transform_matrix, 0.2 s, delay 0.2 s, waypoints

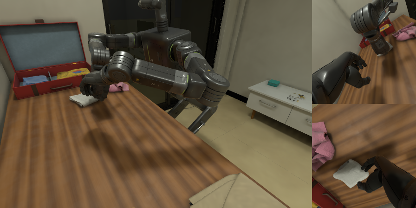R 497 8 92, 37 -79 -49, -20 45 -87, 40, tips 15 19 124, 24 74 126, 6 75 125, -10 41 66, -21 39 60. L 523 227 162, 14 -31 -94, -38 86 -34, 34, tips 15 -22 124, 21 -71 126, 4 -71 125, -13 -72 122, -28 -74 109. Base. Camera 650 858 471, -46 -73 -51, -84 54 0
right matrix: -0.905 -0.205 0.373 0.497 -0.425 0.445 -0.788 0.008 -0.005 -0.872 -0.490 0.092; gripper: 0.040; thumb: 0.015 0.019 0.124; index: 0.024 0.074 0.126; middle: 0.006 0.075 0.125; ring: -0.010 0.041 0.066; little: -0.021 0.039 0.060
left matrix: -0.913 -0.383 0.138 0.523 -0.408 0.858 -0.313 0.227 0.002 -0.342 -0.940 0.162; gripper: 0.034; thumb: 0.015 -0.022 0.124; index: 0.021 -0.071 0.126; middle: 0.004 -0.071 0.125; ring: -0.013 -0.072 0.122; little: -0.028 -0.074 0.109
base: 0.000 0.000 0.000

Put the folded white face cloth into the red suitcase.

right matrix: -0.971 -0.138 0.197 0.500 -0.239 0.632 -0.737 0.005 -0.022 -0.763 -0.646 0.110; gripper: 0.041; index: 0.024 0.075 0.126; ring: -0.010 0.041 0.065
left matrix: -0.913 -0.383 0.138 0.523 -0.408 0.858 -0.313 0.227 0.001 -0.342 -0.940 0.163; index: 0.021 -0.072 0.126; middle: 0.004 -0.071 0.126; ring: -0.012 -0.071 0.122; little: -0.028 -0.073 0.109
